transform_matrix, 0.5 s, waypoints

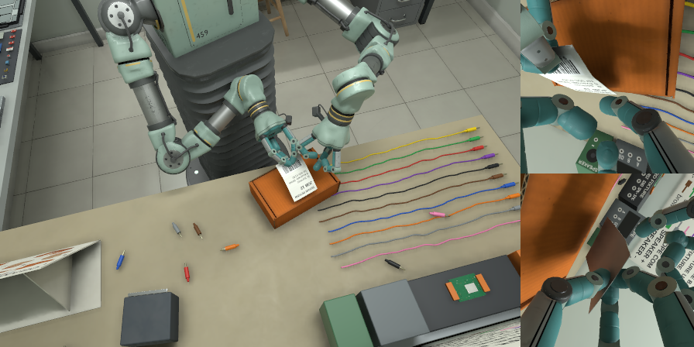R 472 -1 145, 94 -2 -34, 34 -1 94, 0, tips 0 -4 146, 6 6 144, -4 6 146. L 528 53 150, 13 -42 -90, -30 85 -44, 9, tips 0 0 147, 16 -10 108, -16 -9 108. Base. Camera 875 -270 944, -45 20 -87, 51 86 -7
right matrix: 0.017 0.339 0.941 0.472 1.000 -0.007 -0.015 -0.001 0.001 0.941 -0.339 0.145; gripper: 0.000; thumb: 0.000 -0.004 0.146; index: 0.006 0.006 0.144; middle: -0.004 0.006 0.146
left matrix: -0.946 -0.298 0.131 0.528 -0.325 0.847 -0.421 0.053 0.014 -0.441 -0.897 0.150; gripper: 0.009; thumb: 0.000 0.000 0.147; index: 0.016 -0.010 0.108; middle: -0.016 -0.009 0.108
base: 0.000 0.000 0.000

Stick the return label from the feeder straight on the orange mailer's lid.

right matrix: 0.008 0.490 0.872 0.466 1.000 0.004 -0.012 0.001 -0.009 0.872 -0.490 0.110; gripper: 0.044; thumb: 0.000 0.027 0.122; index: -0.026 -0.015 0.111; middle: 0.029 -0.017 0.110
left matrix: -0.946 -0.297 0.131 0.519 -0.325 0.847 -0.420 0.028 0.014 -0.440 -0.898 0.131
